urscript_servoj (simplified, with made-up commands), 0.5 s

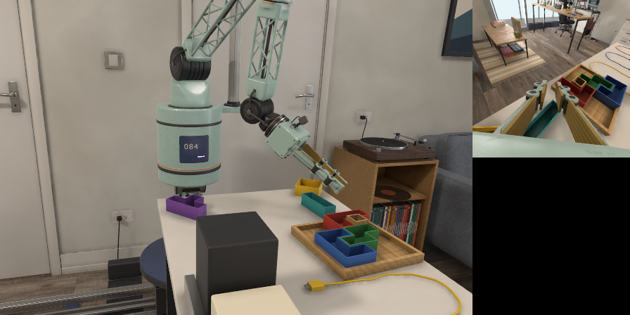R joints -16 54 137 -26 -64 -6, 709 336 107, 57 58 -58, 71 -71 -1, 24. Torso joints 163. Camera 1596 -239 455, -93 27 -26, 27 96 3
servoj([-0.2834, 0.9460, 2.3928, -0.4506, -1.1226, -0.0992])
rq_move(220)
set_torso([0.163])

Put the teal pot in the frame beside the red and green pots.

servoj([-0.5124, 0.9723, 2.4952, 0.0979, -1.2764, 0.0386])
